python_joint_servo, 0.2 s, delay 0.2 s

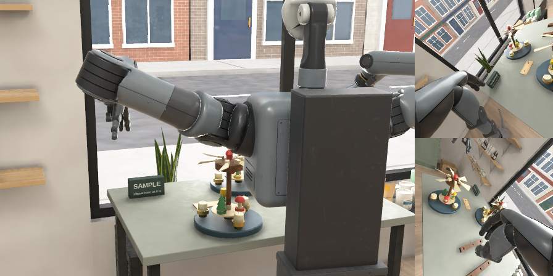R joints 77 116 -64 134 124 -52 -16, 454 -263 313, 0 -1 -100, 64 77 0, 22, tips 17 27 124, 25 66 124, 6 66 124, -13 41 66. L joints 68 130 -67 125 118 -47 -4, 457 439 312, 0 -1 -100, -96 27 0, 96, tips 17 10 123, 29 -103 124, 6 -103 124, -13 -40 66. Torso joints 675. Base. Camera -1096 447 670, 96 -17 -24, -17 -98 1
right.servo_j([1.353, 2.024, -1.110, 2.341, 2.169, -0.915, -0.285])
right.gripper.move(0.022)
right.move_thumb(0.017, 0.027, 0.124)
right.move_index(0.025, 0.066, 0.124)
right.move_middle(0.006, 0.066, 0.124)
right.move_ring(-0.013, 0.041, 0.066)
left.servo_j([1.195, 2.277, -1.170, 2.189, 2.064, -0.817, -0.076])
left.gripper.move(0.096)
left.move_thumb(0.017, 0.010, 0.123)
left.move_index(0.029, -0.103, 0.124)
left.move_middle(0.006, -0.103, 0.124)
left.move_ring(-0.013, -0.040, 0.066)
torso.move(0.675)
base.move(0.000, 0.000, 0.000)

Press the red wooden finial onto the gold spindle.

finish()
